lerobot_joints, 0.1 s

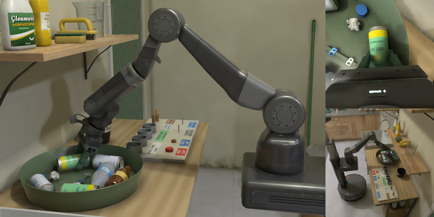R joints 0 61 68 21 24 -58, 752 -33 32, 47 14 -87, 60 -77 20, 51. Torso joints 458. Base. Camera 189 1131 538, 20 -95 -24, -98 -21 -1
{"j1.pos": 0.3, "j2.pos": 60.9, "j3.pos": 68.1, "j4.pos": 20.7, "j5.pos": 23.7, "j6.pos": -57.9, "grip.pos": 47, "t1.pos": 458.2, "forward.pos": 0.0, "left.pos": 0.0, "turn_left.pos": 0.0}

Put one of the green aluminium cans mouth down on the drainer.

{"j1.pos": 0.3, "j2.pos": 59.9, "j3.pos": 68.4, "j4.pos": 20.2, "j5.pos": 24.3, "j6.pos": -57.4, "grip.pos": 44, "t1.pos": 458.3, "forward.pos": 0.0, "left.pos": -0.1, "turn_left.pos": 0.0}
